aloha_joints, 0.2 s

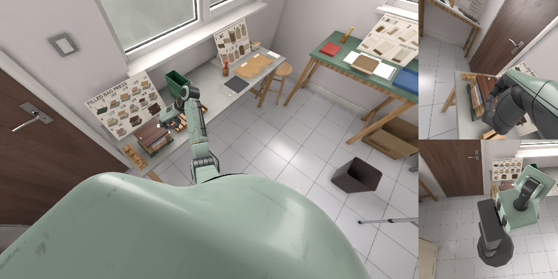R joints -46 29 81 40 -101 -71, 378 496 935, -2 2 -100, -62 78 3, 0, tips 22 48 128, 25 63 131, 8 53 78, -13 51 69. Torso joints 697. Base. Head 34 60. Camera 87 39 1661, 42 28 -86, 56 -83 0
[-0.801, 0.512, 1.419, 0.689, -1.771, -1.241, 0.00, 0.022, 0.048, 0.128, 0.025, 0.063, 0.131, 0.008, 0.053, 0.078, -0.013, 0.051, 0.069, 0.697, 0.000, 0.000, 0.000, 0.599, 1.042]

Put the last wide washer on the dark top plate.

[-0.802, 0.511, 1.423, 0.689, -1.772, -1.240, 0.00, 0.023, 0.051, 0.127, 0.026, 0.059, 0.129, 0.008, 0.053, 0.078, -0.013, 0.051, 0.069, 0.697, -0.048, -0.001, 0.053, 0.599, 1.042]
